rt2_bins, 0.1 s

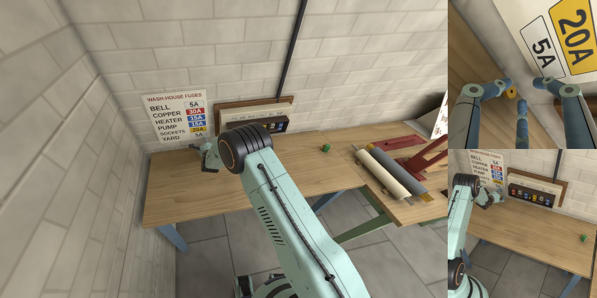R 693 280 864, 90 13 -42, 33 -83 45, 40, tips 0 -28 147, 24 14 147, -24 14 147. Base. Head -3 48. Camera 50 206 1535, 67 -3 -75, -4 -100 0

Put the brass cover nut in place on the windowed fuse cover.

0 130 128 125 127 134 125 196 128 124 130 133 131 130 123 130 130 128 128 128 128 128
